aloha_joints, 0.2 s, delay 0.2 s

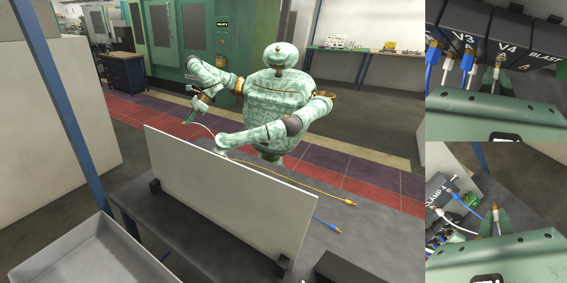R joints 136 38 -115 112 -137 107 -109, 545 -239 274, 53 -37 -77, -57 -82 0, 15. L joints 98 -5 -111 56 -139 67 -120, 682 -31 69, 65 1 -76, 1 -100 -1, 15. Torso joints 307. Base. Camera 1181 399 701, -68 -52 -52, -60 80 -1
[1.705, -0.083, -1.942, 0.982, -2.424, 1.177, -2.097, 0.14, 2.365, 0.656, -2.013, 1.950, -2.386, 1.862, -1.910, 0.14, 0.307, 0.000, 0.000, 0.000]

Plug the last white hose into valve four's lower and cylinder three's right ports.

[1.704, -0.086, -1.942, 0.980, -2.424, 1.178, -2.097, 0.28, 2.366, 0.659, -2.014, 1.954, -2.386, 1.863, -1.908, 0.00, 0.307, 0.000, 0.000, 0.000]
